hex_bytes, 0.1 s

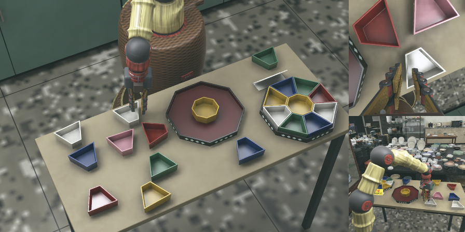R -139 1583 1281, -6 100 -1, -100 -6 -6, 22. Camera 2439, -1 79 62, 100 1 0

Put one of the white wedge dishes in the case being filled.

8017FB81C800800800D58
